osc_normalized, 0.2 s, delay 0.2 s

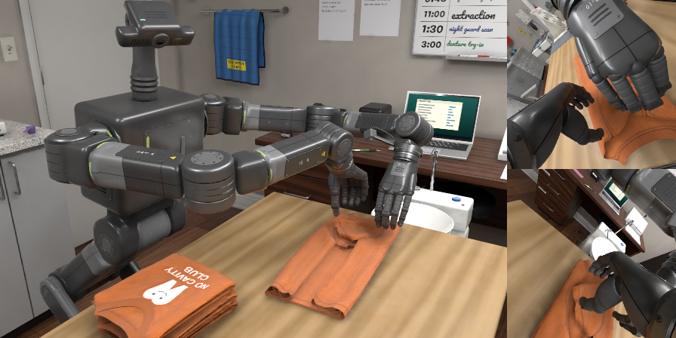R 461 227 66, 3 0 -100, -5 100 0, 56, tips 15 12 124, 21 82 125, 4 82 126, -12 82 121, -27 85 109. L 568 245 55, -5 -1 -100, -8 100 0, 56, tips 15 -11 124, 21 -82 125, 4 -82 125, -12 -83 121, -28 -85 109. Base. Camera 882 -752 543, -54 77 -34, 82 57 -2

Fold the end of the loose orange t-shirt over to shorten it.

[0.009, 0.019, -0.035, -0.002, 0.004, 0.016, -0.16, 0.000, 0.000, 0.000, 0.000, 0.000, 0.000, 0.000, 0.000, 0.000, 0.000, 0.000, 0.000, 0.000, 0.000, 0.000, 0.002, 0.003, -0.014, 0.000, 0.000, 0.000, -0.17, 0.000, 0.000, 0.000, 0.000, 0.000, 0.000, 0.000, 0.000, 0.000, 0.000, 0.000, 0.000, 0.000, 0.000, 0.000, 0.000, 0.000, 0.000]
